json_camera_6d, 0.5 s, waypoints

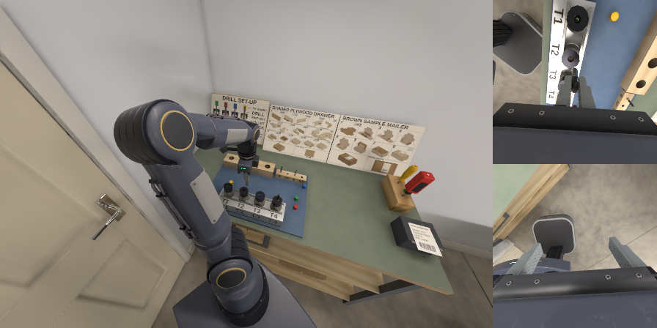R 503 323 243, 0 71 71, 59 57 -57, 110. L 3 52 693, 1 71 71, 22 -69 69, 11. Base. Head 54 45. Camera 1597, 0 -71 -71
{"right": {"position": [0.503, 0.323, 0.243], "rotation": [0.804, -0.418, 0.422, 0.594, 0.569, -0.568], "gripper": 0.110}, "left": {"position": [0.003, 0.052, 0.693], "rotation": [-0.976, -0.146, 0.159, 0.216, -0.694, 0.687], "gripper": 0.011}, "base": [0.000, 0.000, 0.000], "head": [0.934, 0.784]}

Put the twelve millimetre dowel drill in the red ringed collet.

{"right": {"position": [0.504, 0.323, 0.243], "rotation": [0.804, -0.419, 0.421, 0.594, 0.569, -0.569], "gripper": 0.110}, "left": {"position": [-0.012, 0.072, 0.704], "rotation": [-0.996, -0.060, 0.058, 0.084, -0.705, 0.705], "gripper": 0.000}, "base": [0.000, 0.000, 0.000], "head": [0.932, 0.783]}
